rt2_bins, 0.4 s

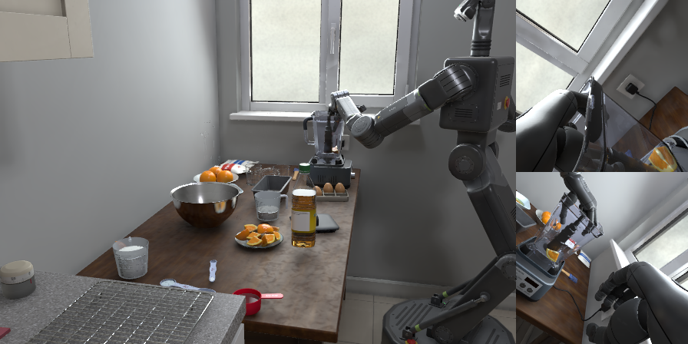R 387 -290 297, 46 4 -89, 81 39 44, 31, tips 15 23 124, 21 70 126, 4 70 125, -13 71 121, -27 72 109. L 602 -77 287, 39 -23 -89, -33 87 -37, 59, tips 15 -8 124, 24 -82 125, 7 -82 125, -10 -41 62, -22 -40 55. Base. Camera -473 1813 653, 61 -75 -26, -78 -63 -1

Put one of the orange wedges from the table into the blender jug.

0 128 128 128 128 128 128 172 128 128 128 128 128 128 128 128 128 128 128 128 128 128 128 127 129 137 128 128 128 101 127 127 128 128 128 128 128 128 128 128 129 130 129 128 130 128 128 128
